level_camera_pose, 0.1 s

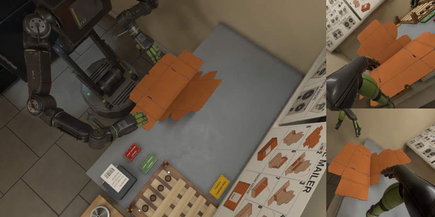R -113 1022 272, 25 95 18, 75 -31 58, 96, tips 16 -12 123, 21 106 124, 4 107 125, -12 107 122, -28 104 102. L -53 1058 652, 23 95 -19, -72 30 62, 96, tips 15 13 123, 21 -106 124, 4 -107 125, -13 -107 121, -29 -105 102. Base. Camera 1982, 3 95 32, 100 -3 0
R472756318525595518575469558096t500500500i500500500m500500500r500500500l500500500 L487765413523595481428530562096t500500500i500500500m500500500r500500500l500500500 B500500500

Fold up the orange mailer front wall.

R472756319523596518575471559087t499514502i500488501m500491500r500491500l500494503 L487765413524595479429531563090t500489502i500513502m500509501r500509500l501506503
